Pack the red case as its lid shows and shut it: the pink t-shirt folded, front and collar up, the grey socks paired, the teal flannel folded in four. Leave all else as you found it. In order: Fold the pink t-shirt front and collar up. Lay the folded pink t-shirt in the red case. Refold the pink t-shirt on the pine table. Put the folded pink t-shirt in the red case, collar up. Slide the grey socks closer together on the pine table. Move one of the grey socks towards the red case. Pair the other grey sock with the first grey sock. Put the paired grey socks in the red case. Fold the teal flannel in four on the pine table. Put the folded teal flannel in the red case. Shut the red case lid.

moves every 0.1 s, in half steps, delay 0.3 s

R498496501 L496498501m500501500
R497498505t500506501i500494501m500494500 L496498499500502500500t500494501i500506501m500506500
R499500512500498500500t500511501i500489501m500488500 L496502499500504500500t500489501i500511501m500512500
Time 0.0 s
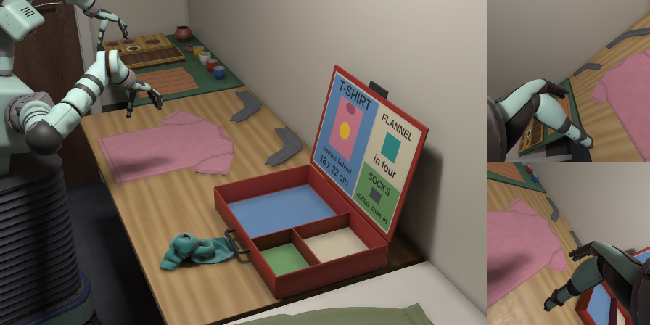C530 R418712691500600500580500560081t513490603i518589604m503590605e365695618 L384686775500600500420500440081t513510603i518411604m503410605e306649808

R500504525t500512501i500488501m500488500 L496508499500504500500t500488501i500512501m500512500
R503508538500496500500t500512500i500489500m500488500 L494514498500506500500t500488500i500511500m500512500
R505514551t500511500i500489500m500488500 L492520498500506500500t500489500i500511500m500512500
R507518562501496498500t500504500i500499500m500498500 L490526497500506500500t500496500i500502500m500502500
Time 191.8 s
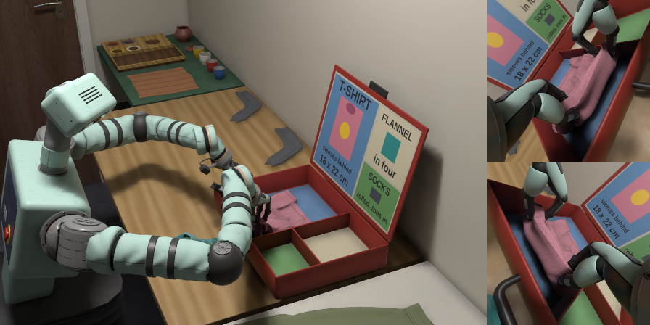C530 R503758610495600503570501571002t511527605i518540605m503542606e482718517 L491758638498600495400498500002t514469605i518454606m503455606e414726690

hold
hold
hold
hold
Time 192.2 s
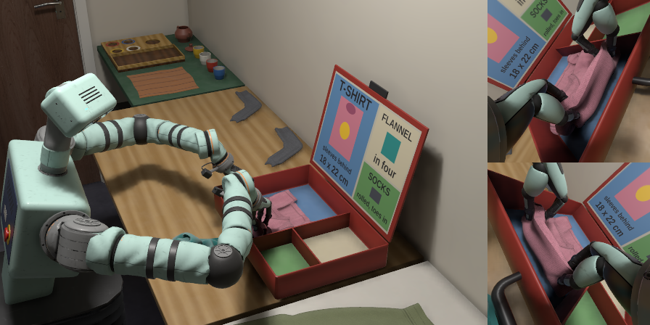C530 R504761610495600503570501571002t511527605i518540605m503542606e482720517 L492761639497600495400497500002t514469605i518454606m503455606e414728690

hold
R499496502
hold
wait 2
Rt507539479i496478486m501487492 Lt504465480i498525487m501512493
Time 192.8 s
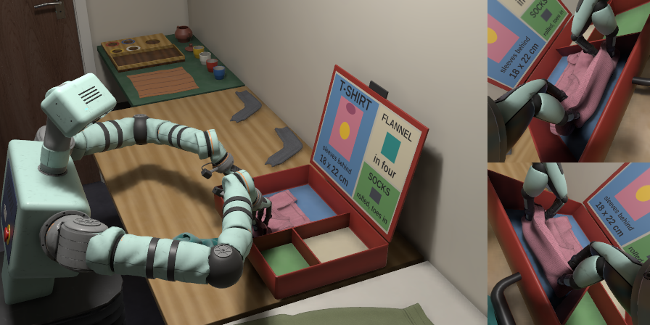C530 R504761610495600503570501571002t511527605i518540605m503542606e482720518 L492761639497600495400497500002t514469605i518454606m503455606e414728690

R498496499t504520492i499497498m500501498 L500496500t501484492i500508495m500499497
Rt502496499i500517501m500515500 Lt499508499i500487499m501484499
Rt501485499i500522500m500518499 Lt499517500i500482500m501482500
R498496499t501481500i499522499m500517499 Lt499520500i499481499m502482500
Rt500487500i499513499m500512499 Lm501491500
Rt500496500i500505500m500506500 Lt500505500i500496500m500497500
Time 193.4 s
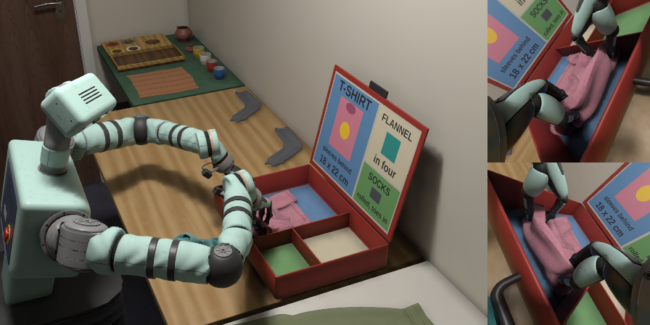C530 R504761610495600503570501571011t512527604i518550606m503551606e482720518 L492761639497600495400497500013t513472604i518448605m503446605e414727689

Ri500500501 Li500500501
Ri500499500 Lm500501500
Lt500499500
L498496499i500501500
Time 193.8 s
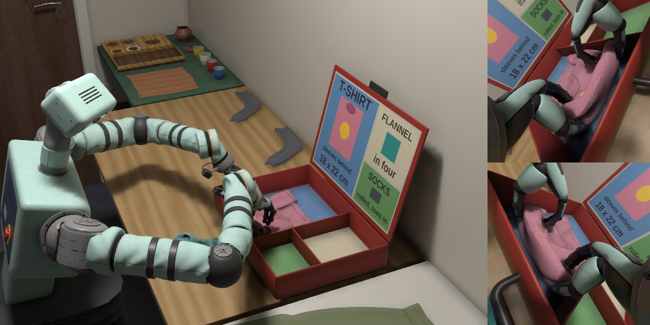C530 R504761610495600503570501571042t513512604i518567605m503566605e482720518 L492761639497600495400497500043t513488604i518433605m503434605e414727689

R498496499
L498494499
R500494500 L500494500
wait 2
R499496502 L498496499
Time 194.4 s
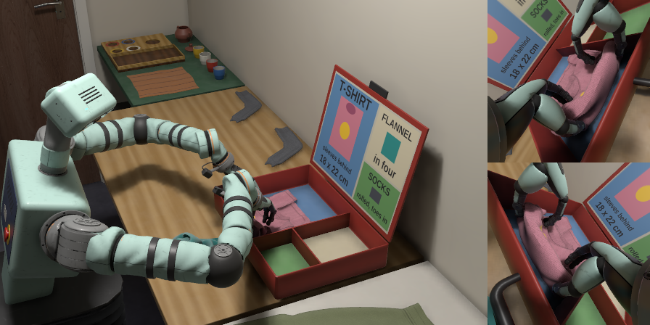C530 R504760610495600503570501571041t513513604i518566605m503566605e482719518 L492760639497600495400497500041t513488604i517434606m504434605e414727689

R499494502 L500494500
hold
hold
R500496500 L498496501
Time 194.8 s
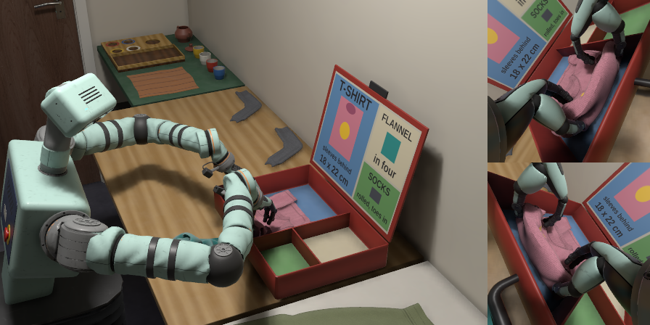C530 R505760610495600503570501571041t513513604i518566605m503566605e482719518 L493760639497600495400497500041t513488604i517434606m504434605e414727689

hold
R498496499 L498496499
hold
hold
hold
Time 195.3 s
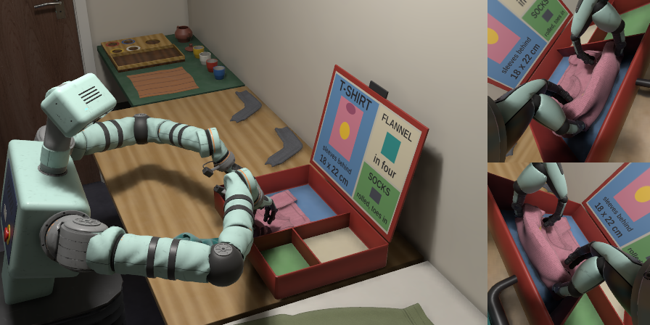C530 R505760610495600503570501571041t513513604i518566605m503566605e482719518 L493760639497600495400497500041t513488604i517434606m504434605e414727689

R498486499 L498486499
R498474499 L499474502
R498460499 L499462502
R500452500 L499454502
R502456501 L499454502
R504464501 L503462503
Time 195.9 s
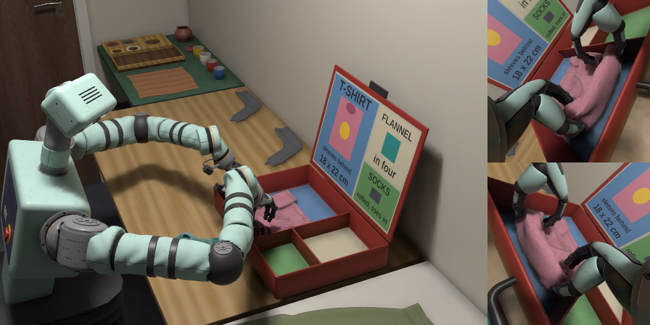C530 R505757610495600503570501571041t513513604i518566605m503566605e482716518 L493757639497600495400497500041t513488604i517434606m504434605e415724689

R511476505499500502500 L510474509
R522484510 L519484513499500502500
R533488517498500501500 L530490518
R540490521 L540490523499500502500
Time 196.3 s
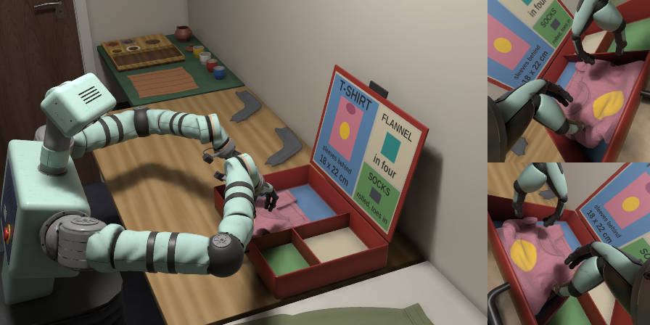C530 R506748611495600503570501571041t513513604i518566605m503566605e483713520 L494748640497600495400497500041t513488604i517434606m504434605e416720689

R544490522499500502500 L543490526
R542490521 L542492523500500500500
R533494517500500500500 L532494519500500500500
R522496512500500500500 L522494512500500500500
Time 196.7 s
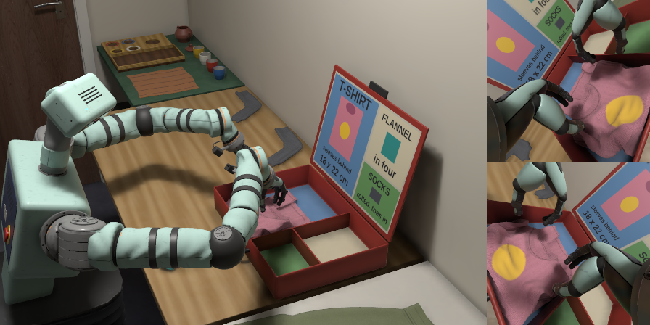C530 R514746615493600501570504571041t513513604i518566605m503566605e483712527 L502746645495600494400495500041t513488604i517434606m504434605e420718685

hold
R500496500 L500496500
hold
hold
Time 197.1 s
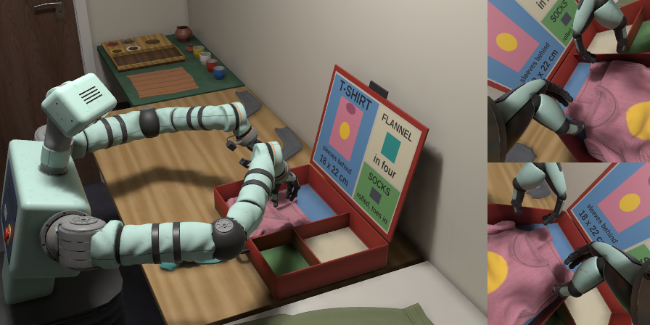C530 R521746618491600501570505571041t513513604i518566605m503566605e483712532 L509746648494600494400494500041t513488604i517434606m504434605e422718682

R504500501501504498500t500503500i500497500m500497500 L503502503t500497500i500504499m500503500
R514502502499506498500t500505500i500495500m500495500 L511506507501502498500t500495500i500506499m500505500
R524508504499508498500m500495500 L520514511503504497500i500505500
R531512506499512496500t500501500i501500500m500499500 L527520517503504497500t500496500m500503500
